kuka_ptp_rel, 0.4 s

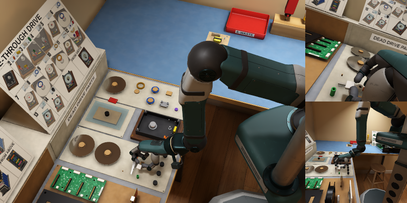R joints -66 64 123 -62 30, 239 466 28, -13 46 -88, 74 64 23, 4, tips 18 33 106, 19 59 108, 6 44 67. Torso joints 740. Base. Camera -340 606 1145, 59 -19 -79, -31 -95 0

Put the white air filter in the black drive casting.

PTP_REL {A1 0.54, A2 -0.28, A3 -0.89, A4 -0.40, A5 -14.66}
GRIP(0.9)
